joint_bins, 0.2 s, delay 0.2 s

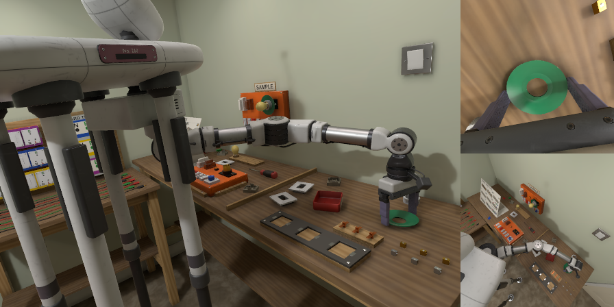R joints 47 90 97 49 86 84 -149, 462 -647 17, 0 0 -100, -80 61 0, 95. Torso joints 644. Base. Camera -395 -673 465, 80 54 -26, 53 -84 -13

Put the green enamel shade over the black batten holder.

119 138 124 143 124 136 122 209 128 128 128 128
